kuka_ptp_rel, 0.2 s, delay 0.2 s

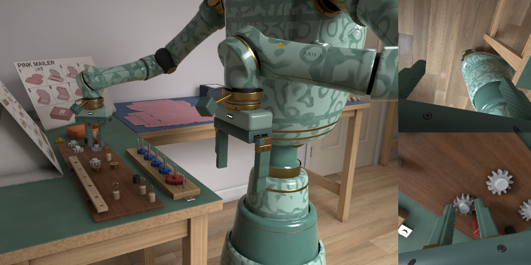R joints 31 43 -34 78 81 -102 -7, 458 -386 33, 0 1 -100, 81 -59 -1, 30. L joints 32 60 -44 126 101 -118 92, 344 286 154, 0 0 -100, 0 -100 0, 110. Torso joints 393. Base. Camera 694 790 403, -45 -85 -28, -88 47 1

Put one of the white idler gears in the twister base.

R: PTP_REL {A1 0.08, A2 -0.07, A3 0.00, A4 -0.23, A5 -0.05, A6 0.08, A7 -0.17}
